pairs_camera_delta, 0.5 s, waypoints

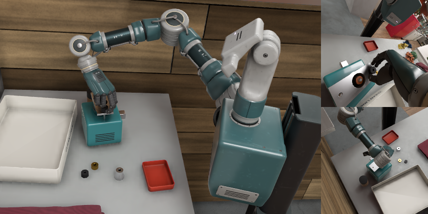R -194 -3 1288, -9 80 59, 75 44 -49, 31, tips 15 24 125, 23 69 125, 7 70 125, -10 40 66, -21 39 60. Base. Camera 953, 11 -80 -59

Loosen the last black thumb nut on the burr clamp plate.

position x=-1 y=+1 z=-2 rotation rx=-6.4 ry=+49.4 rz=+36.0 grip=-13 thumb thumb_x=+0 thumb_y=+8 thumb_z=+0 index index_x=+0 index_y=-6 index_z=+0 middle middle_x=+0 middle_y=-6 middle_z=+0 ring ring_x=+0 ring_y=+0 ring_z=+0 little little_x=+0 little_y=+0 little_z=+0 | base forward=+0 left=+0 turn_left=+0.0
